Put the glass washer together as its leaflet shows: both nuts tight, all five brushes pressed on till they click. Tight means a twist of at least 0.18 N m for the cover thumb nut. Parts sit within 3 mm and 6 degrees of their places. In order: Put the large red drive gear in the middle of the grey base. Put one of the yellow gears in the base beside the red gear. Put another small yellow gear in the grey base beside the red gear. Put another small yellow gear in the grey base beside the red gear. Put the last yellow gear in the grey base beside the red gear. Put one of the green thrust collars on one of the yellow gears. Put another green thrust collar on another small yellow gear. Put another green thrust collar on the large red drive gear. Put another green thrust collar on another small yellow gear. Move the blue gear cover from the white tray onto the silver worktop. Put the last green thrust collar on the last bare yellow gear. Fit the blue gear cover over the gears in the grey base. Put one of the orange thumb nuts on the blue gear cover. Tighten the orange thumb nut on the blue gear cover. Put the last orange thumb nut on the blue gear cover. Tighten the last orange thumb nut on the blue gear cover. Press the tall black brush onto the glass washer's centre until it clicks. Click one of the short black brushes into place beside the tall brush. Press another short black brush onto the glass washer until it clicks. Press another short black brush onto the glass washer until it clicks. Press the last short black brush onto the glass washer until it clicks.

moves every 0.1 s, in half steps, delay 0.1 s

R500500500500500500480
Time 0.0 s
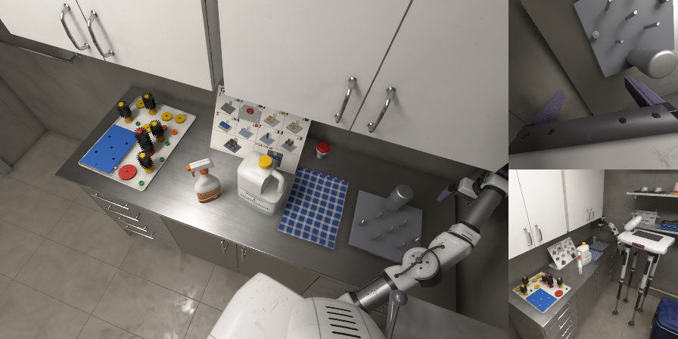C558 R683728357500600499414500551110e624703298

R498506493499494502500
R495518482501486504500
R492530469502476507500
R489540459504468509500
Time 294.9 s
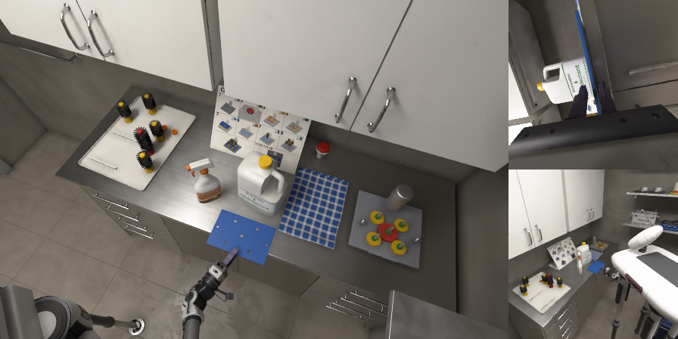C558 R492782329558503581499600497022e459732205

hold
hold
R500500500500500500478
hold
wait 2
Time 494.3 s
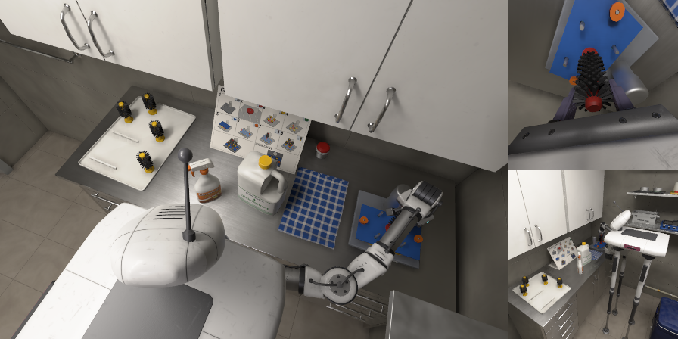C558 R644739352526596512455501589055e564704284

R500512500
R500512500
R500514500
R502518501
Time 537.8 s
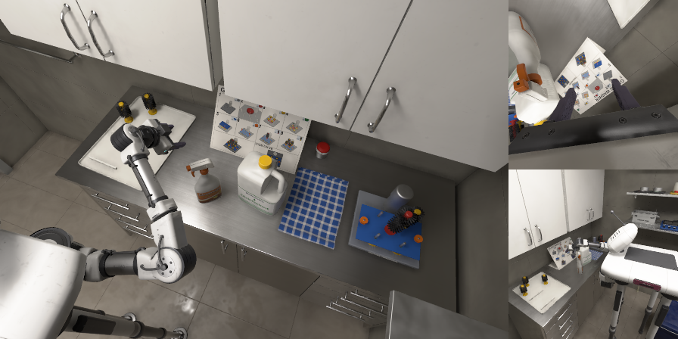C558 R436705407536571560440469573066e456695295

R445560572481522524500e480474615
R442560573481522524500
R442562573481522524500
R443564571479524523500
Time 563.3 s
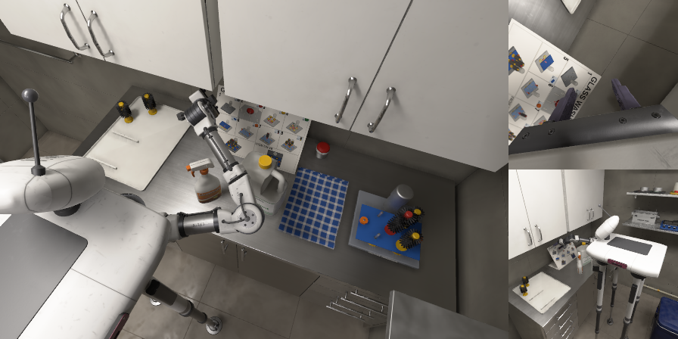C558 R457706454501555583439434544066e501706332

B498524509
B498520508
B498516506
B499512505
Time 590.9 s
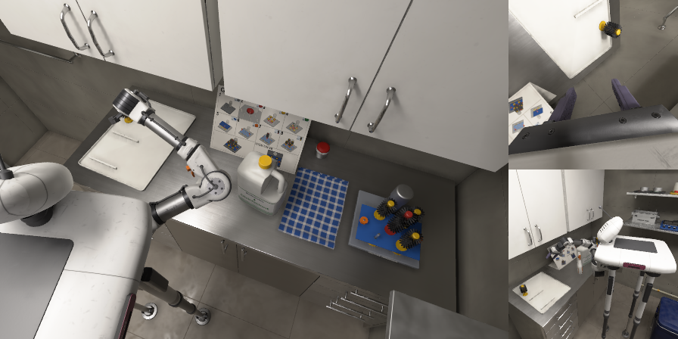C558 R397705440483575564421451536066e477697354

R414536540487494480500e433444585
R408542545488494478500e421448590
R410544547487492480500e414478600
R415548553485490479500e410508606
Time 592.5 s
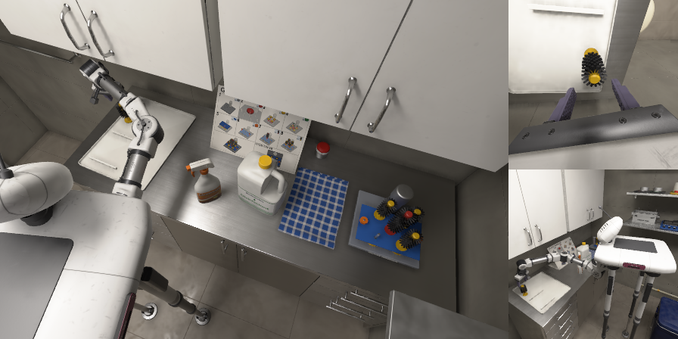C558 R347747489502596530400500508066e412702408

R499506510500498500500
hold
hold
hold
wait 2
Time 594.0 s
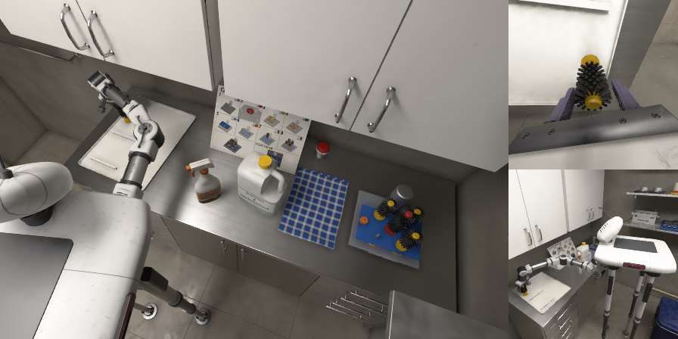C558 R347763491502595530400500506066e410710410

hold
R500498500500498500474
hold
R500500500500500500500
hold
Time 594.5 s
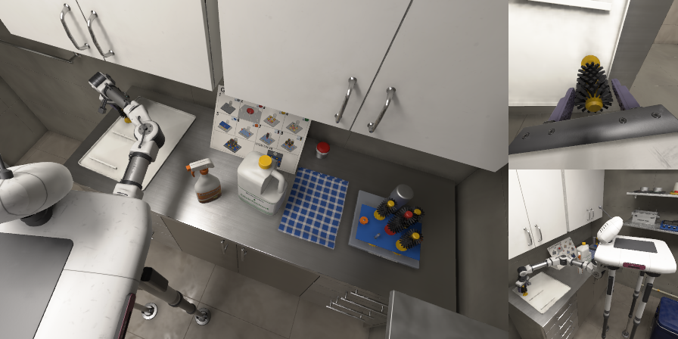C558 R347764491502595530400500505065e410711410

hold
hold
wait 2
R507482491501500498500
R514462481501502496500
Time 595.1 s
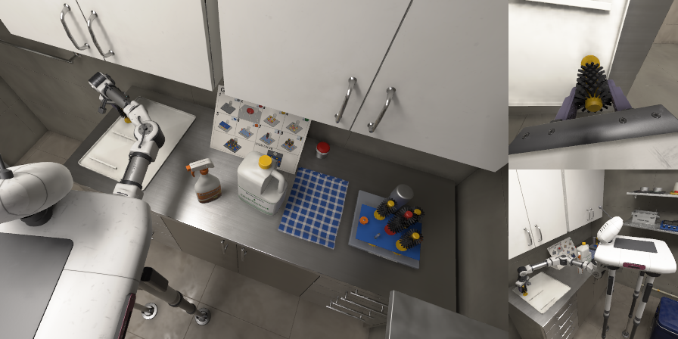C558 R347763491502595530400500506051e410711410

R531440463504504495500
R546432446505506491500e560448477
R558426435505506489500
R559424431505506489500
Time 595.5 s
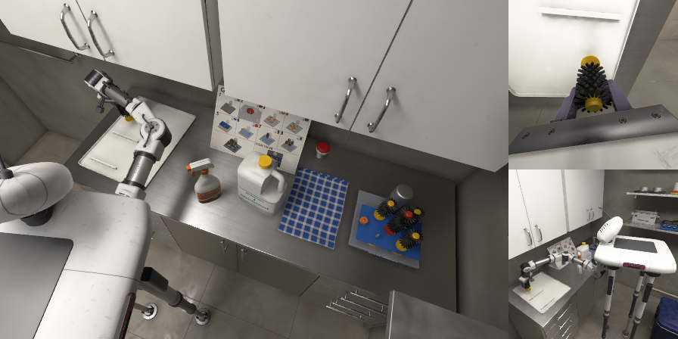C558 R354752483507594533400505509051e418704407

R563426432505506489500
R566428433507506490500e564446458
R574432436507506490500e565446452
R580434437507506490500e567450446
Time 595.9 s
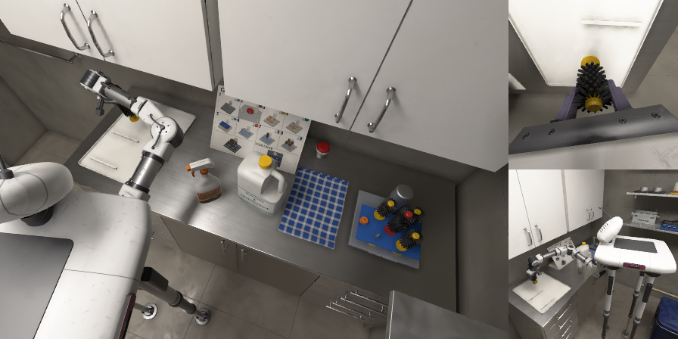C558 R367737469515592537401511513051e432693400

R585440441507506491500e569458440
R590446446508506492500e570464435
R595452450510506493500e572472429
R600454453510504493500e573478423
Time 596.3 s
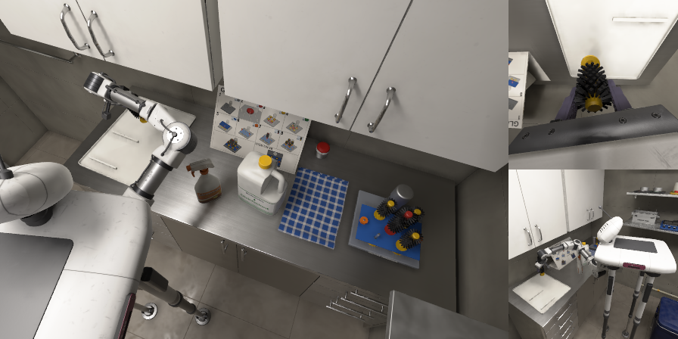C558 R384726458522588542403516517051e446685388

R604458454510504494500e573486417
R606460457510504494500e570492414
R605464459510504494500e565498410
R605464459510502493500e561504409
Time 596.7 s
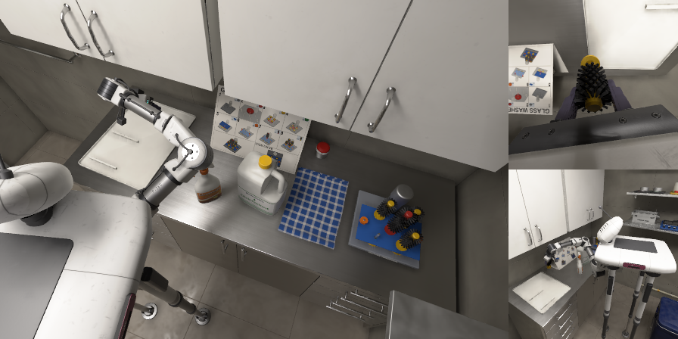C558 R405718449526584548404518521051e461682371

R605464459510502493500e556506405
R605464459510504494500e550508404
R605466459510504494500e546516403
R605466459512504495500e542524402
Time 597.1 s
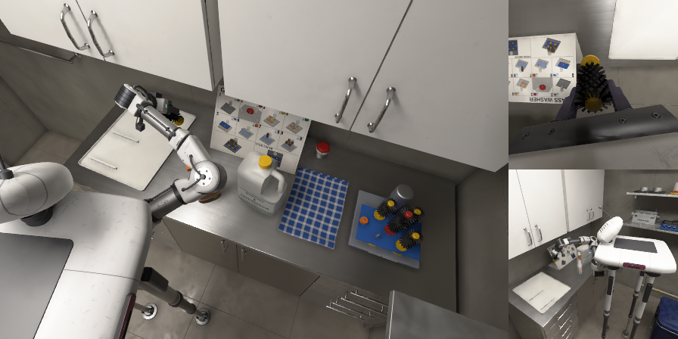C558 R426711441530579553405520524051e473683352

R605464459512504495500e535526404
R605464459510504494500e528528406
R603464458510502494500e521528408
R604466456510502494500
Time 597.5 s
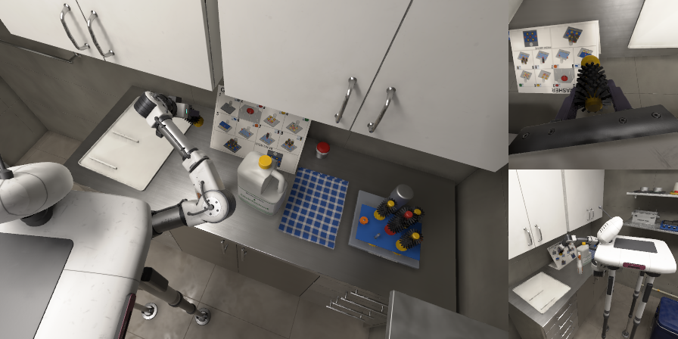C558 R447704433534574558406522527051e480688333

R604464456512504493500
R605466459512504493500e509538424
R603466458510504494500e503532428
R598468461510502494500e499528435
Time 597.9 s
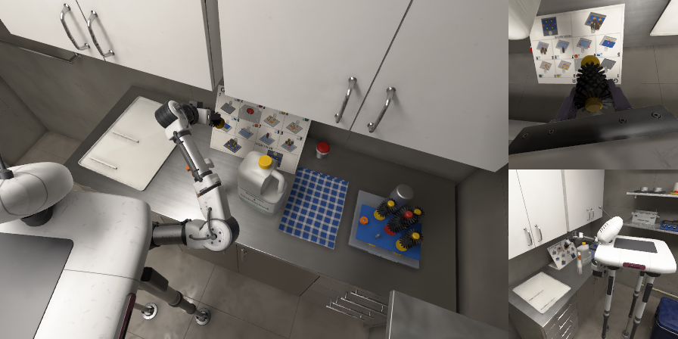C558 R468696424538567564408523531051e483695316

R580472466507502496500
R556480476507502498500
R529490487
hold
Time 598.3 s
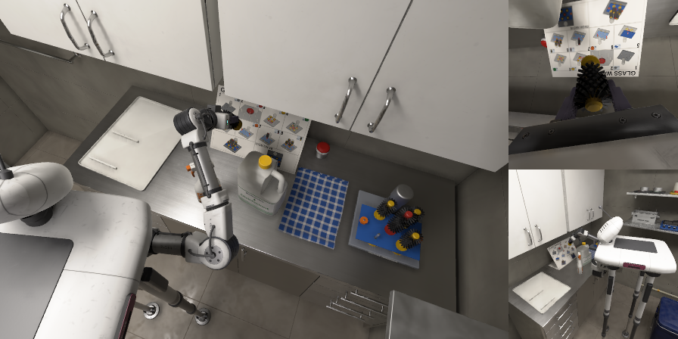C558 R483691418540563567408523533051e483701306

R502500501501500498500
R499500502
hold
B500498499
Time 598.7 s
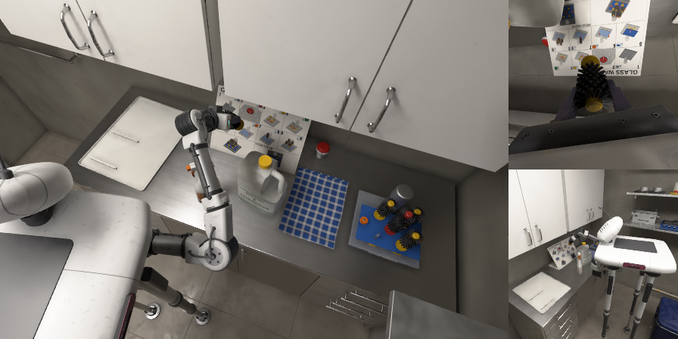C558 R483691418541562567409524533051e483701305

B500493495
B500486490
B499479484
B499473479
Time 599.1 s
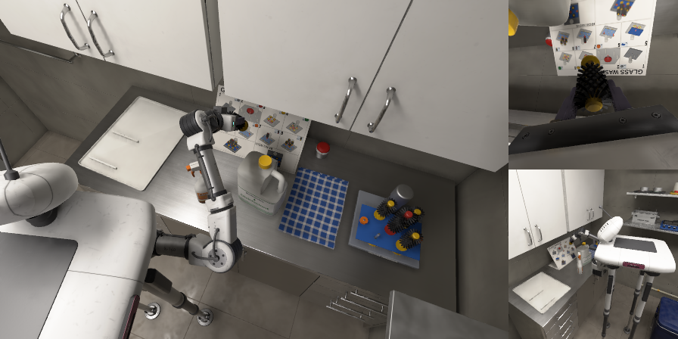C558 R489691416542562566409524535051e487701304

B498467475
B498462471
B498459469
B498458467
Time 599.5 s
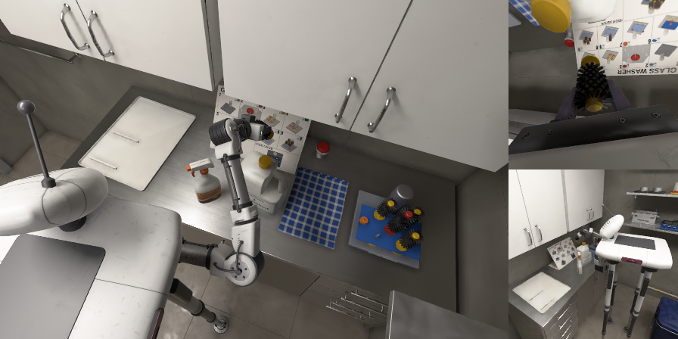C558 R514691407547562563412524541051e502701295

B498457467
B498458468
B498460470
B498463472
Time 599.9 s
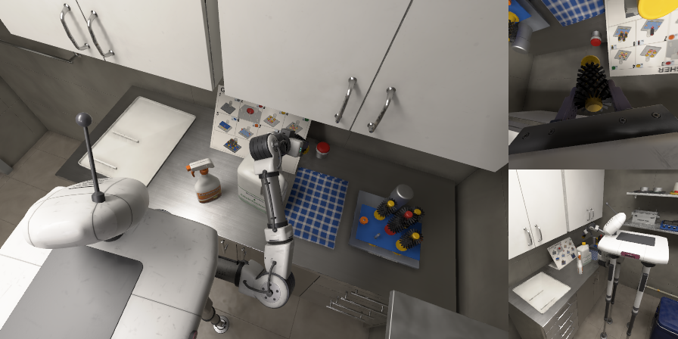C558 R545691393552563558416524549051e522701283

B498468475
B499474479
B499480485
B500487490
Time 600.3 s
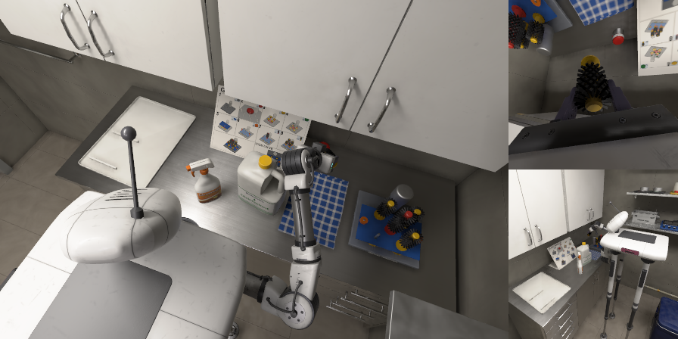C558 R566691381556563555420524555051e536701272

hold
hold
hold
hold
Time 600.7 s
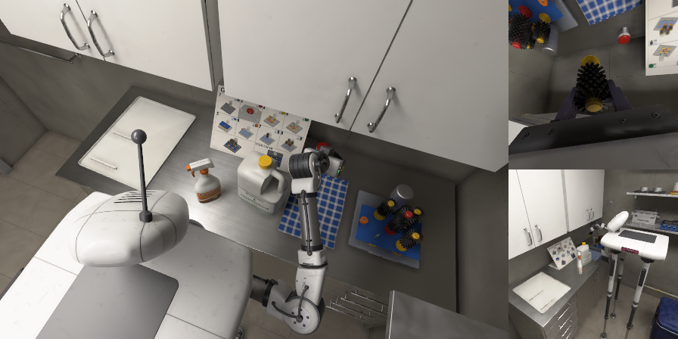C558 R569691379556562554420524556051e540701269

hold
hold
hold
R520516489496500505500
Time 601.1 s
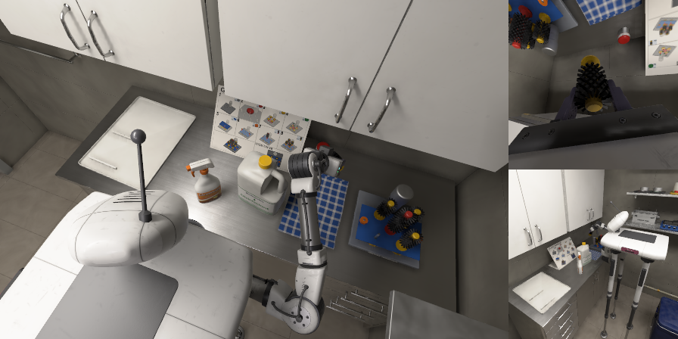C558 R569691379556562554420524556051e540701269

R542536476493500510500
R565558462491502516500
R574568456489502518500e497530487
R580572452486502521500e497528487
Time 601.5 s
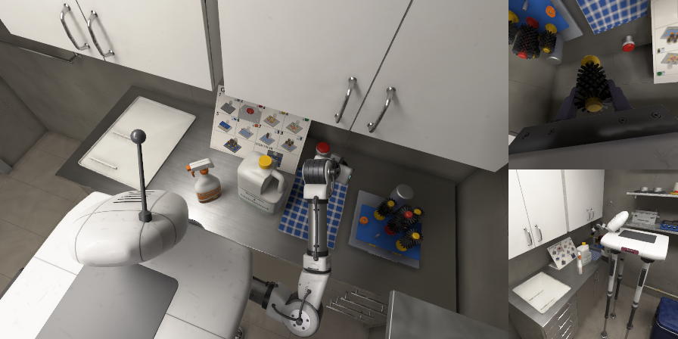C558 R578699374551569551419520555051e540706268

R582572450486502521500e500524494
R582574450486502521500e504526501
R582572450486502519500e505520505
R580572452486502521500e506516510
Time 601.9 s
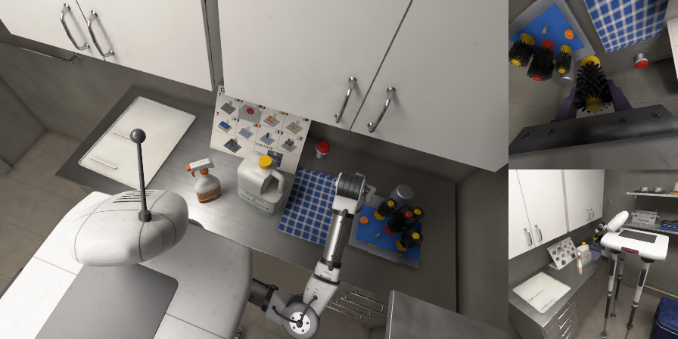C558 R595714364541581543417513554051e540711266

R580572452486502521500
R580570452486502521500
R580570452486502519500
R579570454486502519500e516502540
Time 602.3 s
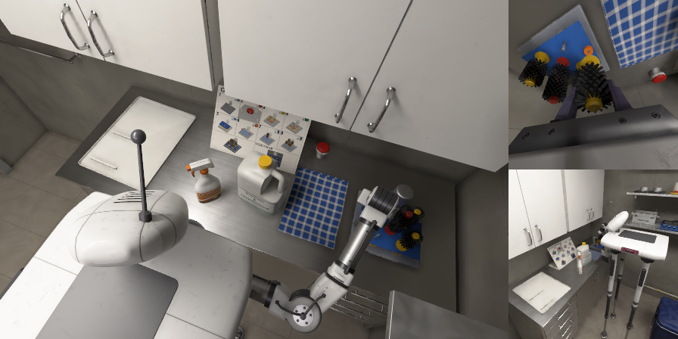C558 R612728354529590534416506554051e542714270

R577568455486502519500e518496549
R562554463489502516500e518494549
R543540473491502510500e514496539
R523518486
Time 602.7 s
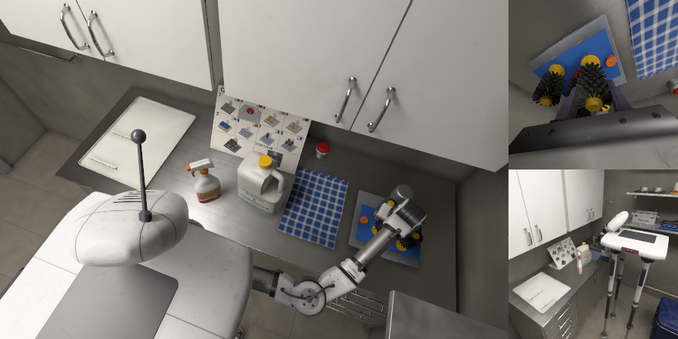C558 R626741346517595527416500555051e545715280

hold
R502498499500500500500
R500500500
hold
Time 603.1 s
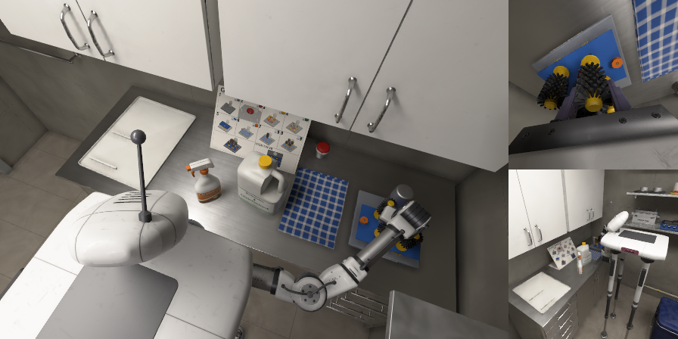C558 R628742345517595525417500555051e546714282

hold
hold
R500502500
R501506502
R501510502
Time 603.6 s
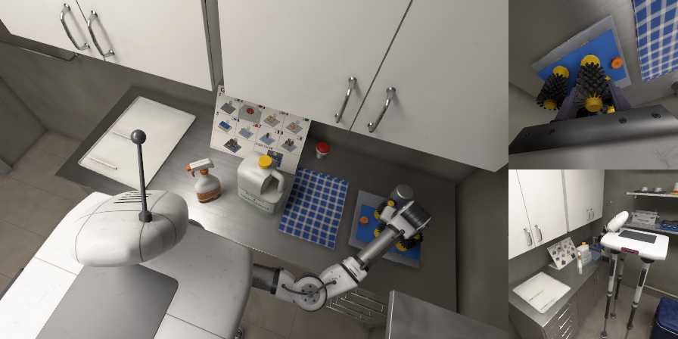C558 R628742345516595525417500555051e546714282

R501512502
R499512502
R499512502
R499514502
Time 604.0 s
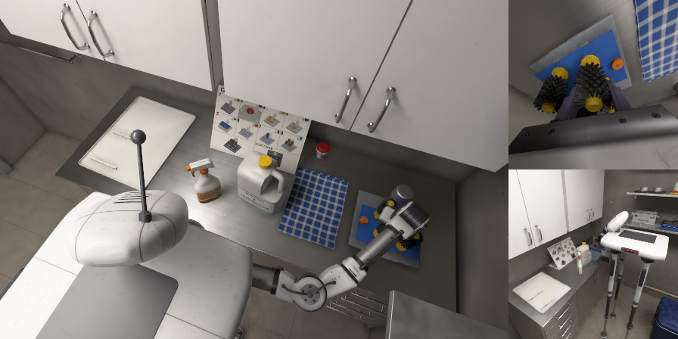C558 R628745345516595525417500555051e546716282

R500512500
R500510500
R502510501
R502512501
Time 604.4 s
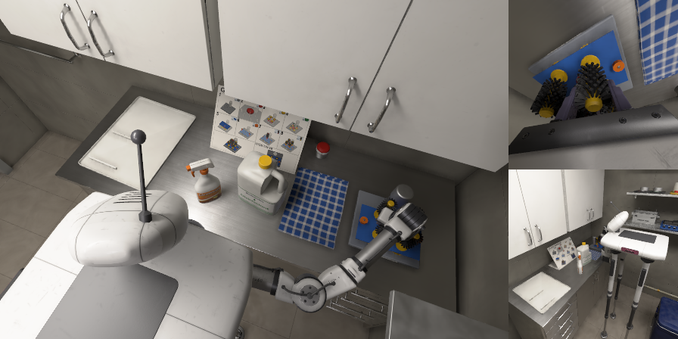C558 R628747345516596525417500555051e546717282

R499512502
R499512502
R500512500
R502512501
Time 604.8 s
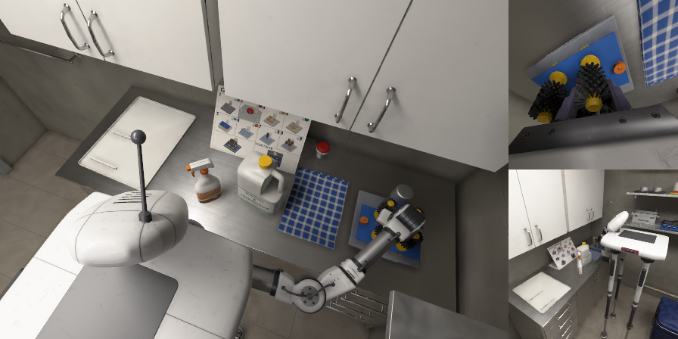C558 R628749345516596525417500555051e546719282

R502512501
R499512502
R499512502
R501516502
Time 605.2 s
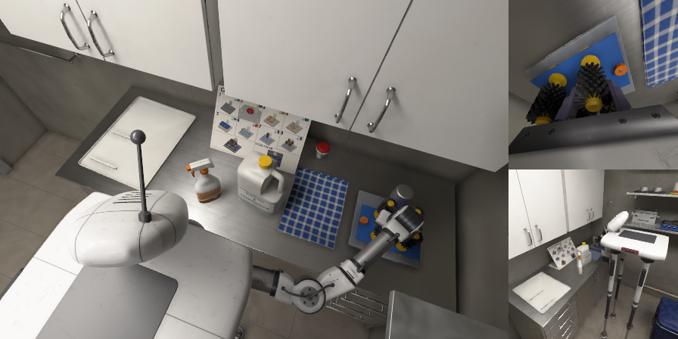C558 R628751345516596525417500555051e546720282

R502522501
R501526502
R501530502
R501534502
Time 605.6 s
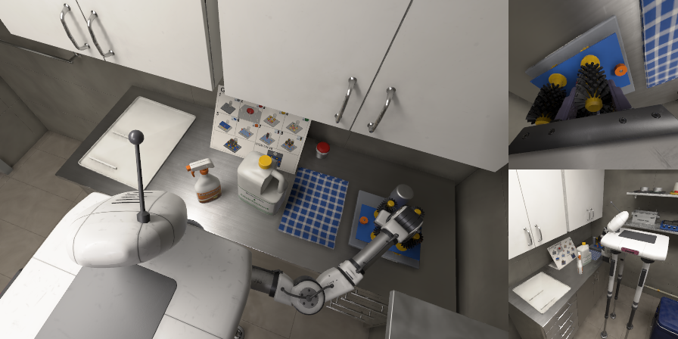C558 R628751345517595525417501555051e546720281

R503538503e497512495
R501504502
hold
hold
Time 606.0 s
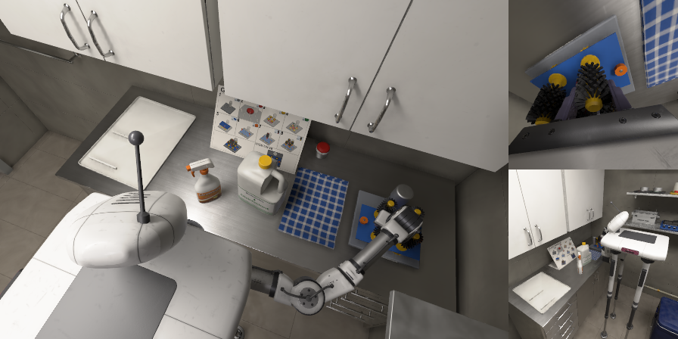C558 R628751345517595525417501555051e546720281

hold
hold
hold
R501500502
R501498502
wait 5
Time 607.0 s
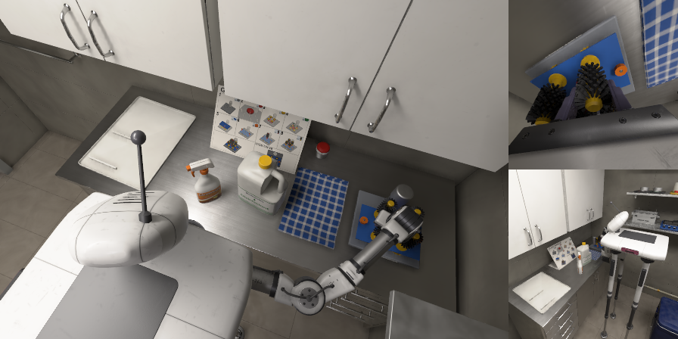C558 R628751345517595525417501555051e546720281

R500500500500500500500
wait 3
R502500501500500500511
R501498502
hold
hold
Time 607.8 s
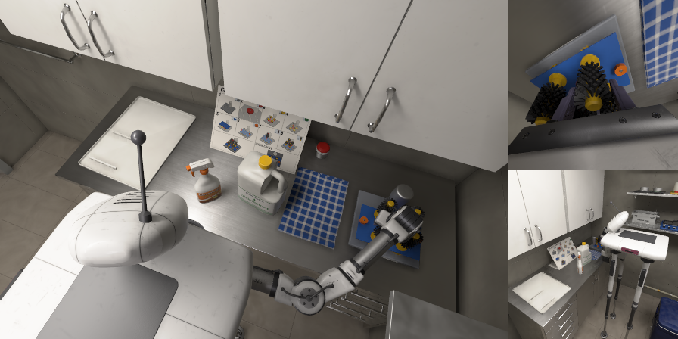C558 R628751345517595525417501555059e546720281

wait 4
R500472500
R500444500
R500422500
R498424501
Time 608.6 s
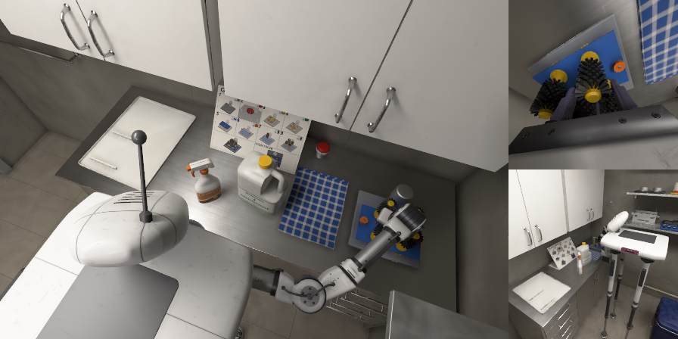C558 R628746345517595525417501555062e546717282

R483444508e501468504
R465470515e493486481
R437492524e489506464
R413502536e487518457
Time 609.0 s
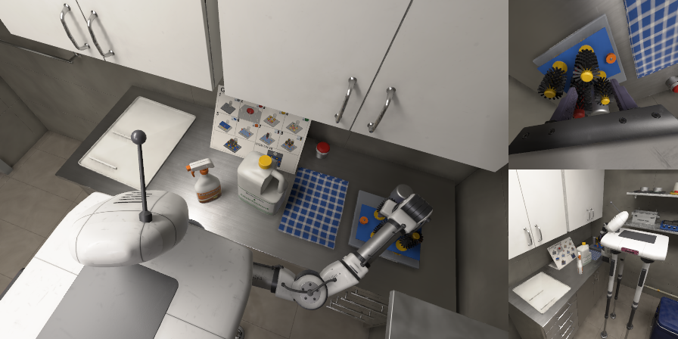C558 R625734347517595525417501555062e546711282

R397508542e485524456
R393508543e489520466
R393510543e488518470
R399508542e494512484
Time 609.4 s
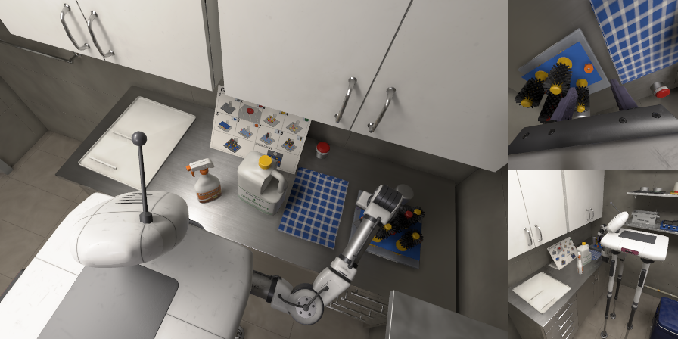C558 R605736354518595524417501555062e543715274

R418508533e496510491
R441504525e498506493
R468504512
R488502505
